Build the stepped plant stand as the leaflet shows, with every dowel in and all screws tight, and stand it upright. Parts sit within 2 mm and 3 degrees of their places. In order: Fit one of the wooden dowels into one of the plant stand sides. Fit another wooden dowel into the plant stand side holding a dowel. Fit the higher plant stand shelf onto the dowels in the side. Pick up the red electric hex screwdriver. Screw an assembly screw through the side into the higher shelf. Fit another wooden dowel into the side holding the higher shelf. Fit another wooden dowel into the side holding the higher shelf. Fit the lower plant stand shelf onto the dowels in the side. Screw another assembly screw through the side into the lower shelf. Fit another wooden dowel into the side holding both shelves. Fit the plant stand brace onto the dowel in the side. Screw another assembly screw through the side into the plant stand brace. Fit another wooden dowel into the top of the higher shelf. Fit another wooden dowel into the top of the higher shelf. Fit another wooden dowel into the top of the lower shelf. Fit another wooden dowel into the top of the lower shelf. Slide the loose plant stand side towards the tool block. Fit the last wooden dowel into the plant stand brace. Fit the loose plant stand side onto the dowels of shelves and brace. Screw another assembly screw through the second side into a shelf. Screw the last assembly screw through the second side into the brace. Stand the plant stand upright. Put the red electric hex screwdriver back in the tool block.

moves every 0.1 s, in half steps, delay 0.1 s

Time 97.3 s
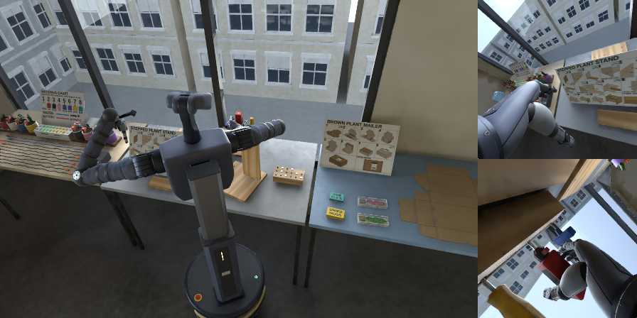C542 R475816697536502593408519535076t515501624i521592625m504592625r487593622l473595607e529764600 L326750585500600500531500405096t515512623i521394624m504394625r487393622l472396602e297750509

R518500546
R511500528
R504500509
hold
hold
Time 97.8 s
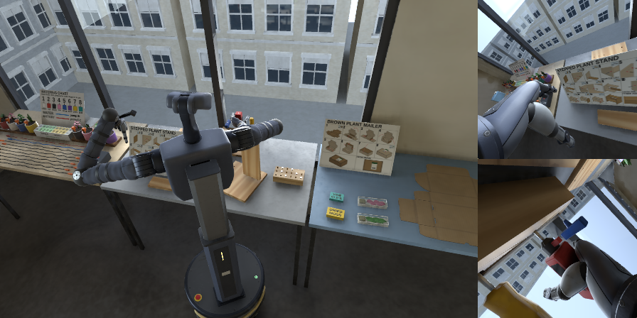C542 R477816704535502594408519534076t515501624i521592625m504592625r487593622l473595607e527764601 L326750585500600500531500405096t515512623i521394624m504394625r487393622l472396602e297750509

Rt503517500i500484500m500485500r500485500l497496501
Rt504532501i501482502m499483502r499480501l495484505
Rt505540498i502476498m500478496r499476498l497477505
Rt503527498i501476495m501477493r500477495l499477503
Rt499489499i500477493m501478491r501478493l504479500
